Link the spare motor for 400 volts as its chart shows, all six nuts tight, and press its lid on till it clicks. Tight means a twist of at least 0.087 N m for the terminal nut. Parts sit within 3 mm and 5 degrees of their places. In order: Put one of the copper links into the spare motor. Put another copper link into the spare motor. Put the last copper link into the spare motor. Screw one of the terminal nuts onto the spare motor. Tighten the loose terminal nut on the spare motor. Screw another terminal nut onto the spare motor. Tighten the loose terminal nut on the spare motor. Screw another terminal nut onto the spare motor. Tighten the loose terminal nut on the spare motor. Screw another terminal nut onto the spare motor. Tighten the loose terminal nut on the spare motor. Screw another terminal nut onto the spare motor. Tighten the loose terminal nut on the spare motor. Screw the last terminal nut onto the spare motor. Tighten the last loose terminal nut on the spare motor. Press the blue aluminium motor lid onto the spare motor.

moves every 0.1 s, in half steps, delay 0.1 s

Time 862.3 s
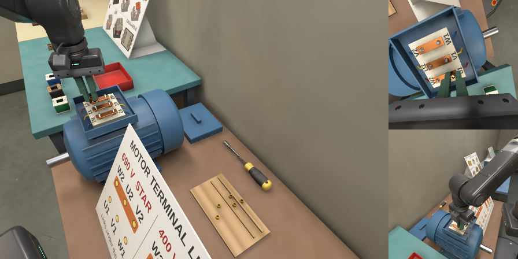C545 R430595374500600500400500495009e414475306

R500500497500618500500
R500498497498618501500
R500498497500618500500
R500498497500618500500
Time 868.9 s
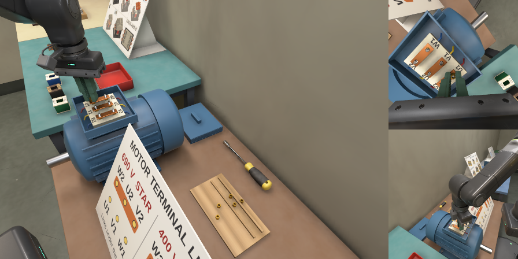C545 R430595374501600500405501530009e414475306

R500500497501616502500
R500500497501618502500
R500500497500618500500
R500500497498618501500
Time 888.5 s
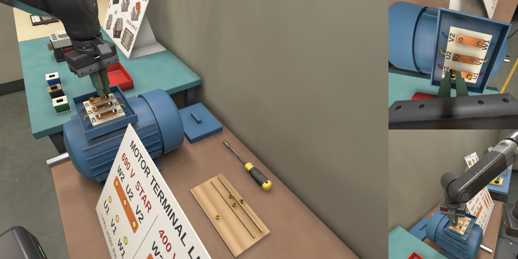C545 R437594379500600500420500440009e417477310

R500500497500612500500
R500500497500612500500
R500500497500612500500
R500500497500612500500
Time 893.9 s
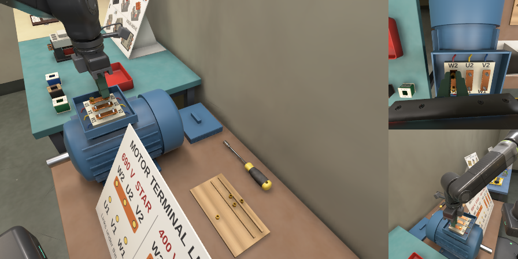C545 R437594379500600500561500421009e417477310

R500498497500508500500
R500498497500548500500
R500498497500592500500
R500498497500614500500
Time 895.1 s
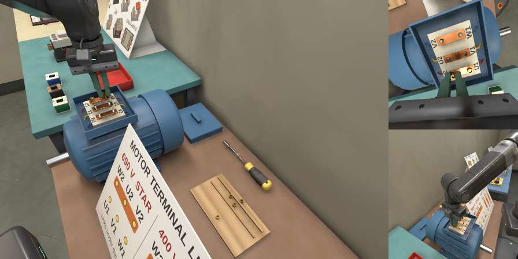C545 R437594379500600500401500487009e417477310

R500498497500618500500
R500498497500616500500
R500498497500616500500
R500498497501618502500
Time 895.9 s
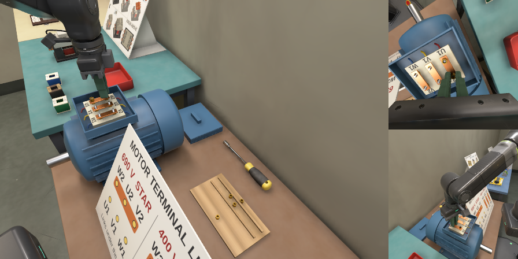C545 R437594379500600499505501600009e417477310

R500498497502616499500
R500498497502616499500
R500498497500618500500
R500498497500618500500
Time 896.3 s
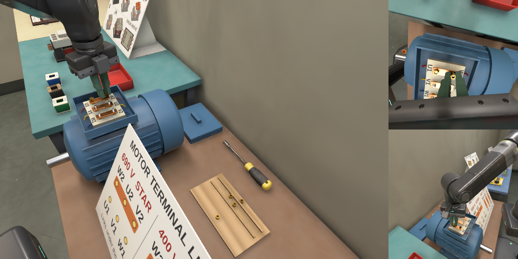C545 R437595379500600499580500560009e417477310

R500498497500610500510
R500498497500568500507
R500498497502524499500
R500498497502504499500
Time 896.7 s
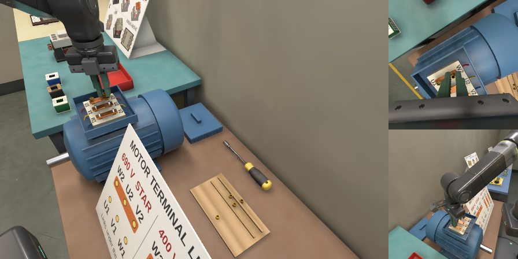C545 R437595379500600500599500512009e417477310

hold
hold
R500498497500492500500
R500498497500452500500
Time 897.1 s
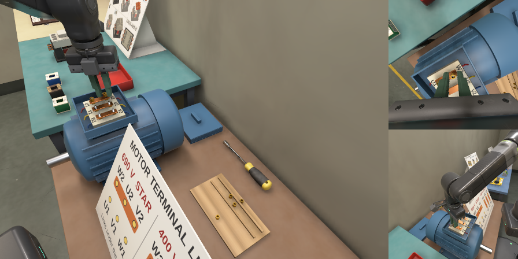C545 R437594379500600500599500514016e417477310

R500498497500408500500
R500500497500386500500
R500500497500382500500
R500498497500384500500
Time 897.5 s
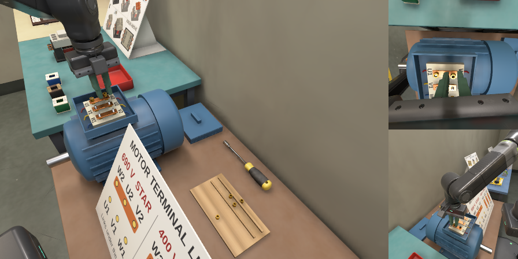C545 R437595379500600500562500579016e417477310

R500498497500384500500
R500498497500382500500
R500498497500382500500
R500498497500384500500
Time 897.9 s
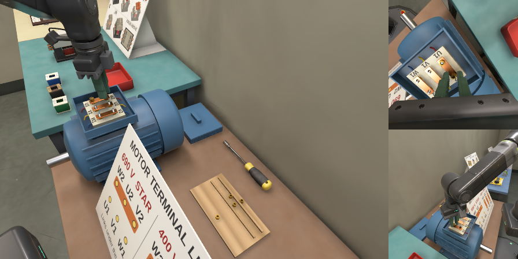C545 R437594379500600500490500600016e417477310

R502498499500384500500
R502500499500382500500
R500500497500382500500
R499498498500384500500
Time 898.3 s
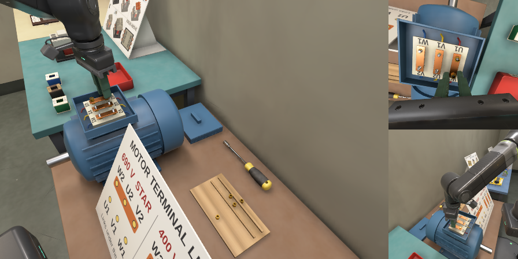C545 R438595379500600500412500547016e417477310

R499498498500384500500
R500498497500382500500
R500498497502382499500
R500498497502384499500
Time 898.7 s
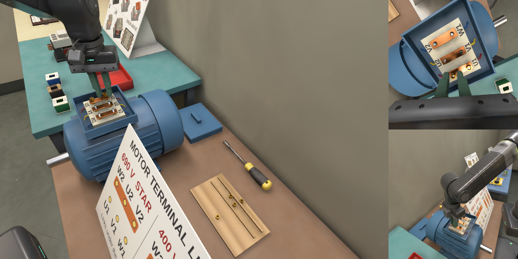C545 R437594379500600500407500463016e417477310

R500498497500384500500
R500498497500382500500
R500498497500382500500
R500498497502384499500
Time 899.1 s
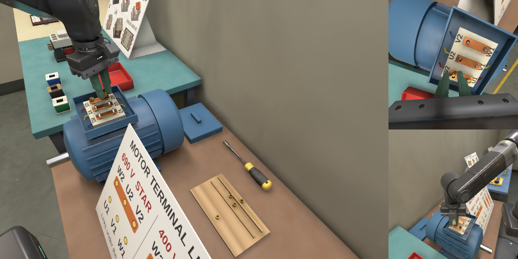C545 R437594379500600500469500405016e417477310

R500500497502384499500
R500500497500382500500
R500498497500390500484
R500498497500432500500
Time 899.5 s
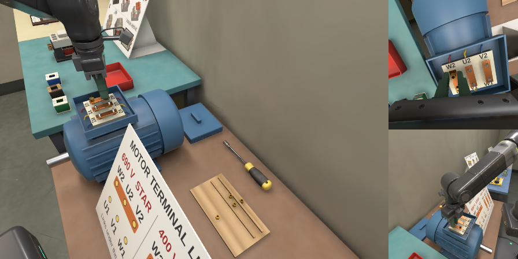C545 R437595379500600500551500414016e417477310

R500498497500476500500
hold
hold
hold
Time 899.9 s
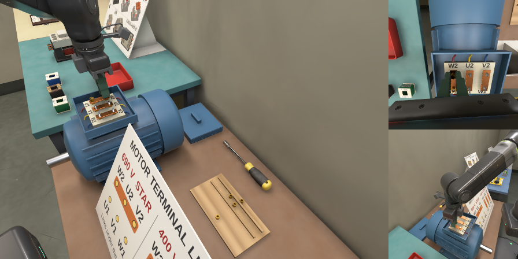C545 R437594379500600500560500420009e417477310

hold
hold
R500498497502548499500
R500498497500598500500
R500498497500616500500
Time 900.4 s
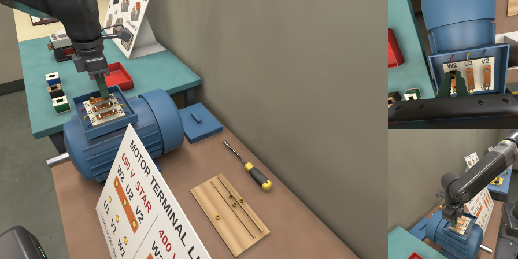C545 R437595379500600500528500404009e417477310

R500498497500616500500
R500498497500616500500
R500498497500618500500
R500498497500618500500
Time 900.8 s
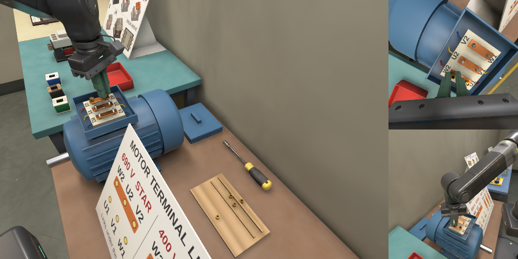C545 R437595379500600500445500417009e417477310

R500498497500618500500
R500498497500618500500
R500498497500618500500
R500498497500616500500
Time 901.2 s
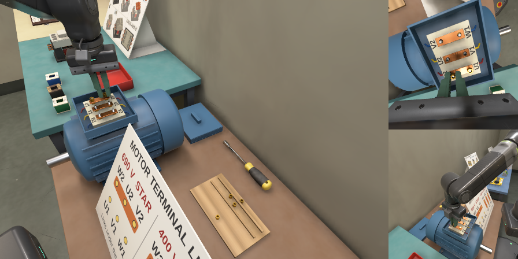C545 R437595379500600500401500489009e417477310

R500498497501616502500
R500498497501618502500
R500498497500618500500
R500498497500618500500
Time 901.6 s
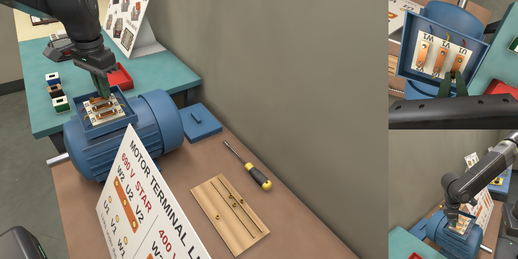C545 R437595379500600500428500569009e417477310

R500498497500618500500
R500498497500618500500
R500498497500616500500
R500498497500616500500
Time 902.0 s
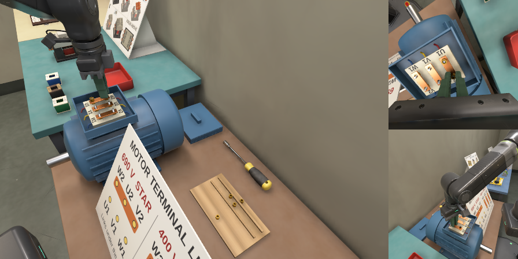C545 R437595379500600500507500600009e417477310

R500498497500618500500
R500498497500618500500
R500498497500618500500
R500498497500618500500
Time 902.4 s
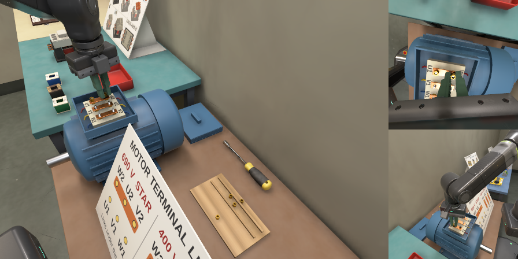C545 R437595379500600499581501558009e417477310

R500498497502610499510
R500498497502568499507
R500498497500524500500
hold
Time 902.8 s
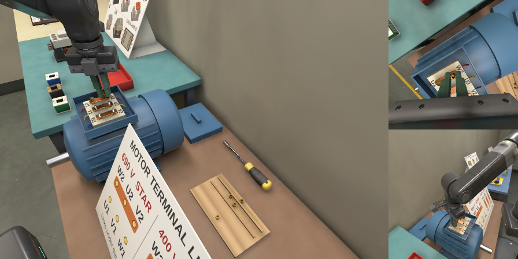C545 R437595379500600500600500510016e417477310

R500498497500492500500
R500498497500452500500
R500498497500408500500
R500500497500386500500
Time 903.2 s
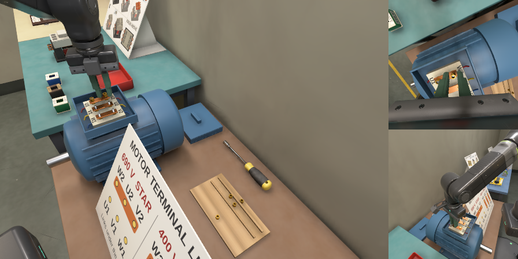C545 R437595379500600499590500543016e417477310

R500500497500382500500
R500498497501382502500
R500498497501384502500
R500498497500384500500
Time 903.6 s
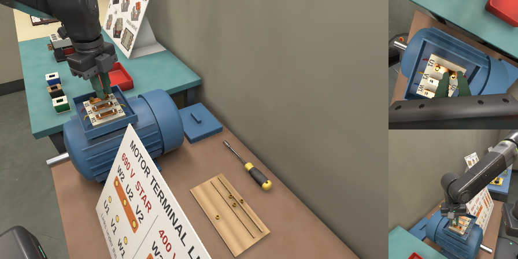C545 R437595379500600500525500597016e417477310

R500498497500384500500
R500498497500382500500
R502498499502382499500
R499498498502384499500
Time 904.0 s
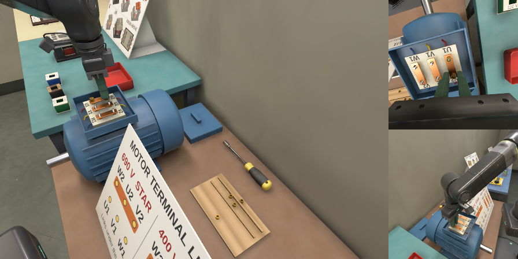C545 R438595379500600500442500581016e417477310

R500498497500384500500
R500500497500382500500
R500500497500382500500
R500498497500384500500
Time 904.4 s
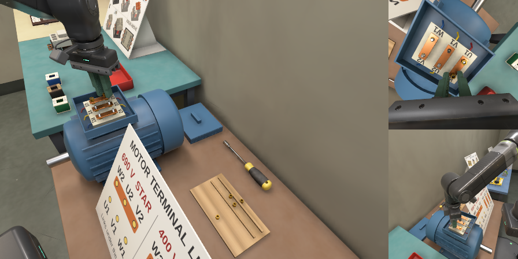C545 R437595379500600500400500508016e417477310

R500498497500384500500
R500498497500382500500
R500498497502382499500
R500498497502384499500
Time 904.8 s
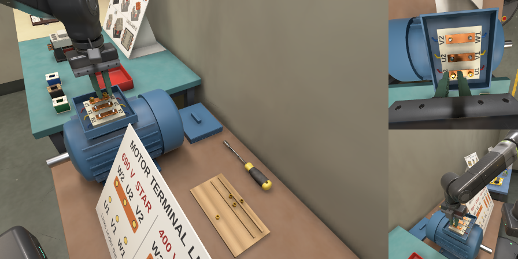C545 R437595379500600500430500429016e417477310

R500498497500384500500
R500500497500382500500
R500500497502382499500
R500498497502384499500
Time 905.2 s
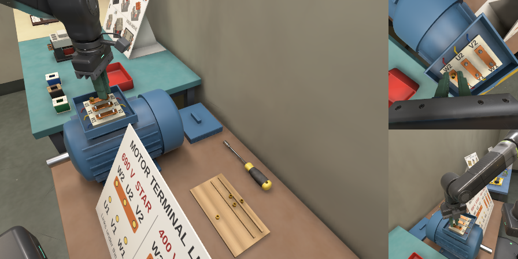C545 R437595379500600500510500400016e417477310

R500498497500392500484
R500498497500432500500
R500498497500474500500
hold
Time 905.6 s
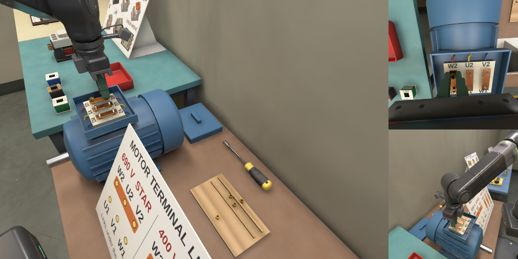C545 R437595379500600500558500419009e417477310

R500498497500508500500
R500498497500550500500
R500498497500594500500
R500498497500614500500
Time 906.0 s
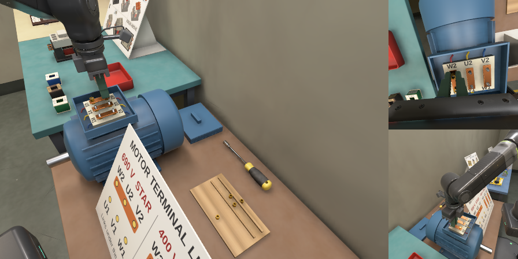C545 R437595379500600500526500404009e417477310

R500498497500616500500
R500498497500616500500
R500498497500618500500
R500498497500618500500
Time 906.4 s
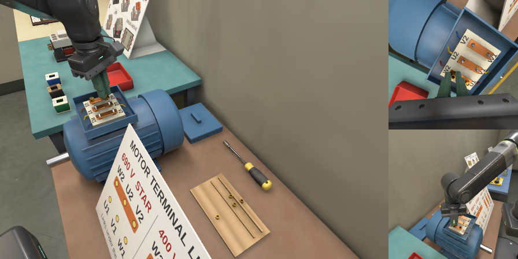C545 R437595379500600500443500418009e417477310

R500498497500618500500
R500498497500618500500
R500498497500616500500
R500498497500616500500
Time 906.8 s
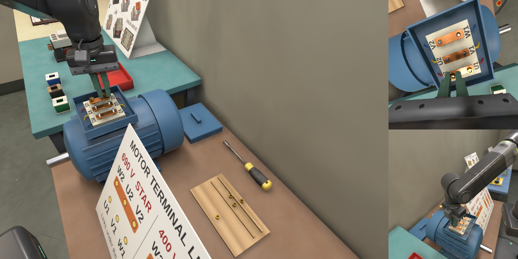C545 R437595379500600500400500491009e417477310

R500498497500618500500
R500498497500618500500
R500498497500618500500
R502498499500618500500
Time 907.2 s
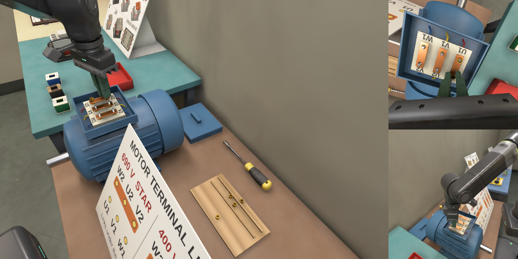C545 R437595379500600500429500571009e417477310

R502498499500618500500
R500498497502616499500
R500498497502616499500
R500498497500618500500
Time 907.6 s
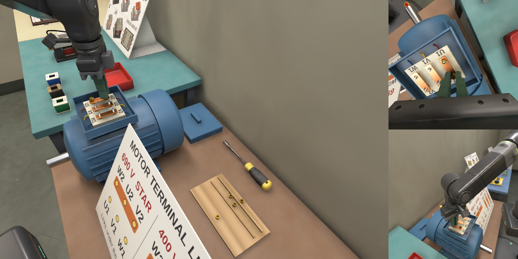C545 R437595379500600500509500600009e417477310

R500498497501618502500
R500498497501618502500
R500498497500618500500
R500498497500618500500
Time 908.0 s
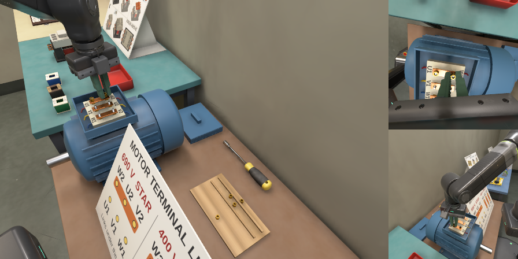C545 R437595379500600500582500557009e417477310

R500498497500608500500
R500498497500568500500
R500498497500526500500
hold
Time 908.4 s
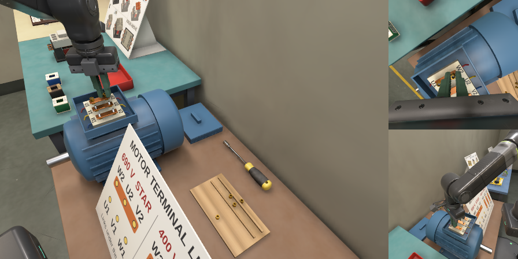C545 R437595379500600500600500508009e417477310

hold
R500498497500500500510
R500498497500500500507
hold
hold
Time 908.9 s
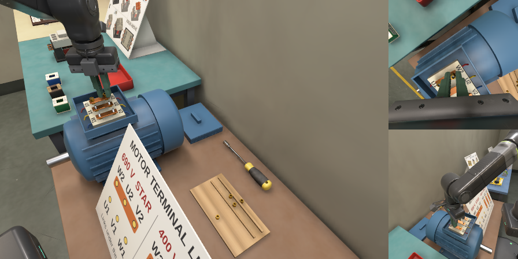C545 R437595379500600500600500507019e417477310

R500498497500492500500
R500498497500450500500
R500498497500408500500
R500498497500388500500
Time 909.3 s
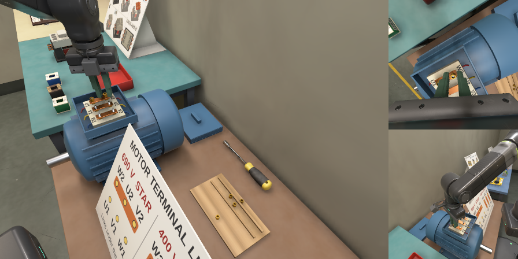C545 R437595379500600500595500532016e417477310

R500498497500384500500
R500500497500382500500
R500500497500382500500
R500498497500382500500
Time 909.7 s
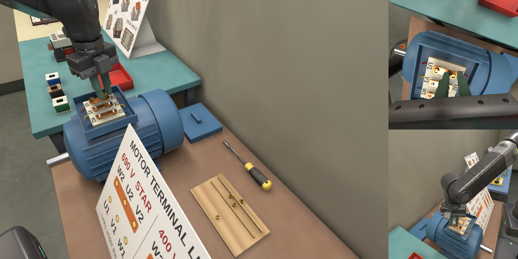C545 R437595379500600500537500593016e417477310

R500498497501384502500
R500498497500384500500
R500498497500382500500
R499498498500382500500
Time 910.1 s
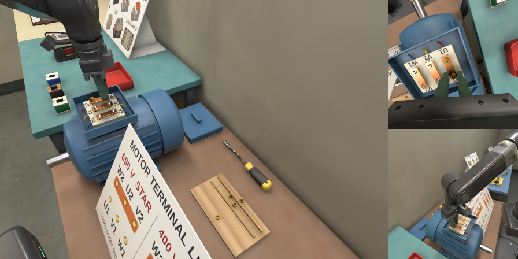C545 R437595379500600500453500588016e417477310

R502498499500384500500
R500500497500384500500
R500500497500384500500
R500498497500382500500
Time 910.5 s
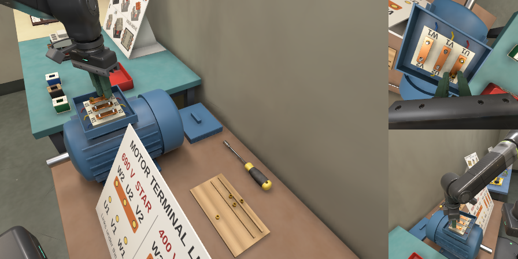C545 R437595379500600500402500521016e417477310

R500498497500382500500
R500498497502384499500
R500498497502384499500
R500498497500382500500
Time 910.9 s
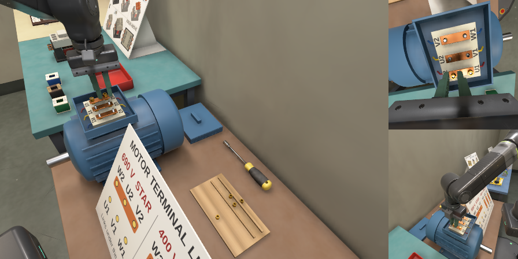C545 R437595379500600500421500439016e417477310

R500498497500382500500
R500498497500384500500
R500498497500384500500
R500500497500382500500
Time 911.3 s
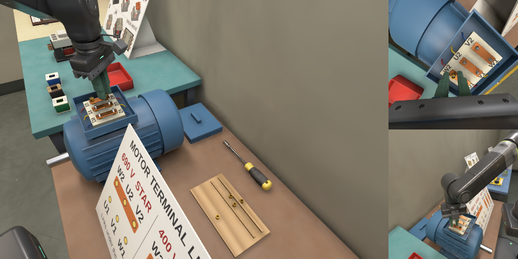C545 R437595379500600500496500400016e417477310

R500500497502390499484
R500498497502432499500
R500498497500476500500
hold
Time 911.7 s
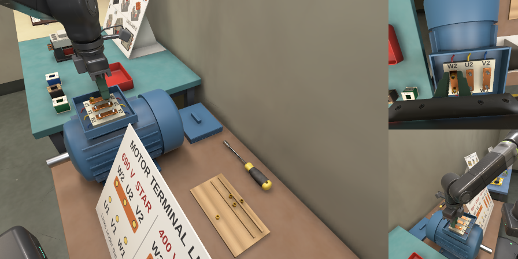C545 R437595379500600500555500417016e417477310

hold
R500498497500500500500
R500498497500508500500
R500498497500548500500
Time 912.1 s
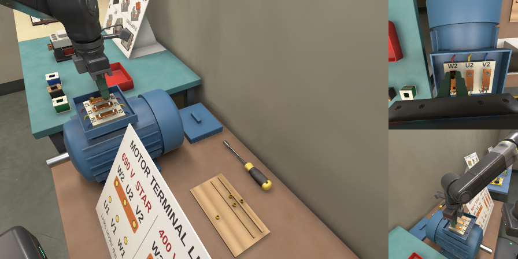C545 R437595379500600500556500417009e417477310

R500498497500592500500
R500498497500614500500
R500498497500618500500
R500498497500616500500
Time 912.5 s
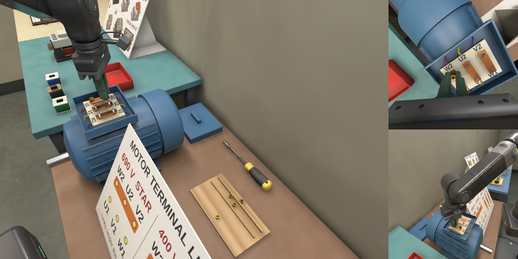C545 R437595379500600500481500402009e417477310

R500498497500616500500
R500498497500618500500
R500498497500618500500
R500498497500618500500
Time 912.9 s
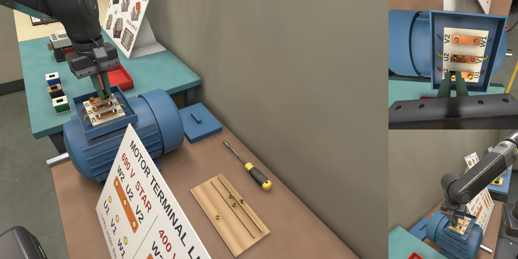C545 R437595379500600500413500451009e417477310

R500498497500618500500
R500498497500618500500
R500498497501616502500
R500498497500616500500
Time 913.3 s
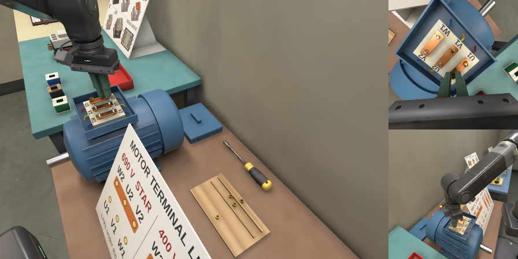C545 R437595379500600500407500536009e417477310

R500498497500618500500
R500498497500618500500
R500498497500618500500
R500498497500618500500
